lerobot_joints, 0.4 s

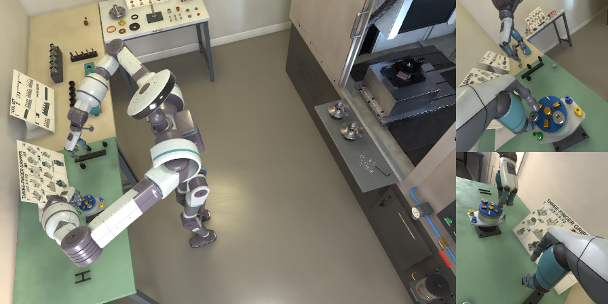R joints 91 74 -101 124 64 -43 25, 542 -268 191, -1 0 -100, 83 56 -1, 19, tips 22 30 153, 22 86 155, 9 54 92. L joints 108 37 -125 104 122 -29 -48, 587 29 157, 2 0 -100, -1 100 0, 3, tips 10 -40 154, 35 -72 155, 9 -56 86. Torso joints 569. Base. Camera -76 993 1805, -11 -52 -84, -96 28 -5
{"right_j1.pos": 90.6, "right_j2.pos": 74.3, "right_j3.pos": -100.9, "right_j4.pos": 124.3, "right_j5.pos": 64.2, "right_j6.pos": -43.0, "right_j7.pos": 25.2, "right_grip.pos": 16, "right_thumb_x.pos": 21.8, "right_thumb_y.pos": 30.4, "right_thumb_z.pos": 153.1, "right_index_x.pos": 22.4, "right_index_y.pos": 85.6, "right_index_z.pos": 154.6, "right_middle_x.pos": 9.0, "right_middle_y.pos": 54.2, "right_middle_z.pos": 92.5, "left_j1.pos": 107.5, "left_j2.pos": 36.6, "left_j3.pos": -125.1, "left_j4.pos": 103.7, "left_j5.pos": 122.4, "left_j6.pos": -29.4, "left_j7.pos": -48.1, "left_grip.pos": 3, "left_thumb_x.pos": 10.5, "left_thumb_y.pos": -40.5, "left_thumb_z.pos": 153.7, "left_index_x.pos": 34.8, "left_index_y.pos": -72.0, "left_index_z.pos": 154.9, "left_middle_x.pos": 8.7, "left_middle_y.pos": -55.8, "left_middle_z.pos": 86.4, "t1.pos": 569.4, "forward.pos": 0.0, "left.pos": 0.0, "turn_left.pos": 0.0}

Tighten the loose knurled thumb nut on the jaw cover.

{"right_j1.pos": 90.7, "right_j2.pos": 74.4, "right_j3.pos": -100.8, "right_j4.pos": 124.3, "right_j5.pos": 64.2, "right_j6.pos": -43.0, "right_j7.pos": 25.2, "right_grip.pos": 16, "right_thumb_x.pos": 21.7, "right_thumb_y.pos": 30.5, "right_thumb_z.pos": 153.1, "right_index_x.pos": 22.3, "right_index_y.pos": 85.5, "right_index_z.pos": 154.6, "right_middle_x.pos": 9.0, "right_middle_y.pos": 54.3, "right_middle_z.pos": 92.7, "left_j1.pos": 107.5, "left_j2.pos": 36.6, "left_j3.pos": -125.1, "left_j4.pos": 103.7, "left_j5.pos": 122.5, "left_j6.pos": -29.4, "left_j7.pos": -48.1, "left_grip.pos": 1, "left_thumb_x.pos": 3.1, "left_thumb_y.pos": -41.6, "left_thumb_z.pos": 153.2, "left_index_x.pos": 41.6, "left_index_y.pos": -72.4, "left_index_z.pos": 154.5, "left_middle_x.pos": 8.7, "left_middle_y.pos": -55.8, "left_middle_z.pos": 86.5, "t1.pos": 569.3, "forward.pos": 0.1, "left.pos": 0.1, "turn_left.pos": 0.0}
